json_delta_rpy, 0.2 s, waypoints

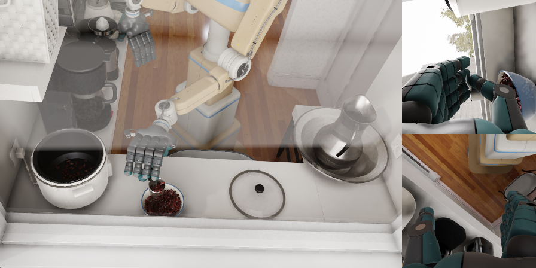R 305 -242 42, 0 0 -100, 0 100 0, 156, tips 0 -96 181, 43 93 184, 14 93 184, -14 93 184, -43 93 184. L 749 393 165, 83 56 0, -7 10 -99, 0, tips 0 11 177, 43 -8 183, 14 -8 183, -14 -8 183, -43 -8 183. Camera 1168 919 1166, -51 -40 -76, -72 69 12

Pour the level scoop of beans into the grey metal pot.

{"right": {"position": {"x": 0.0, "y": -0.3, "z": -0.1}, "rotation": {"roll": 0.1, "pitch": -0.1, "yaw": 0.0}}, "left": {"position": {"x": 17.0, "y": -31.1, "z": 31.0}, "rotation": {"roll": -0.3, "pitch": 1.6, "yaw": -5.6}, "thumb": {"thumb_x": 0.0, "thumb_y": -16.7, "thumb_z": -7.7}, "index": {"index_x": 0.0, "index_y": 8.5, "index_z": -3.6}, "middle": {"middle_x": 0.0, "middle_y": 9.9, "middle_z": -4.0}, "ring": {"ring_x": 0.0, "ring_y": 9.9, "ring_z": -4.0}, "little": {"little_x": 0.0, "little_y": 8.5, "little_z": -3.6}}}
